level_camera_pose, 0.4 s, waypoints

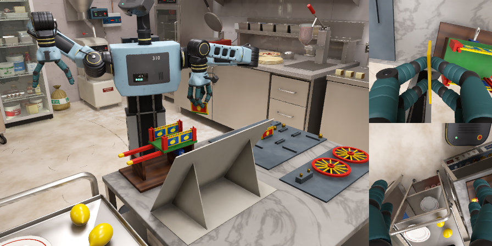R -509 281 1164, 0 100 0, 96 0 28, 112, tips 19 -66 131, 19 66 131, -19 66 131, -19 -66 131. L 54 390 1187, 2 100 1, -71 2 -71, 0, tips 19 5 130, 19 -8 130, -19 -8 130, -19 6 130. Base. Camera 645, -1 37 93, 100 2 0
R373570541500600500596500528112t500500500i500500500m500500500r500500500 L513597547502600501429502429000t500500500i500500500m500500500r500500500 B500500500

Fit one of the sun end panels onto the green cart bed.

L500606542502600501418502443000t500480489i500529481m500529481r500473482
